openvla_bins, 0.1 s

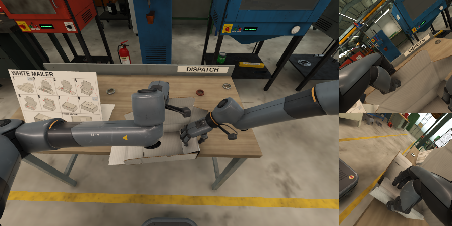R 106 130 667, -3 64 77, -100 5 -8, 46, tips 17 16 123, 26 78 124, 6 79 125, -15 78 121. L -20 -41 553, 3 37 93, -5 93 -37, 0, tips 17 -38 123, 24 -52 125, 6 -51 124, -13 -49 120. Base. Head 0 50. Camera 1464, 0 -64 -77

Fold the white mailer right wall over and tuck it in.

128 128 128 128 128 128 123 128 128 128 128 128 128 128 128 128 128 128 128 128 126 130 126 128 128 1 128 128 128 128 128 128 128 128 128 128 128 128 128 128 128 128 128
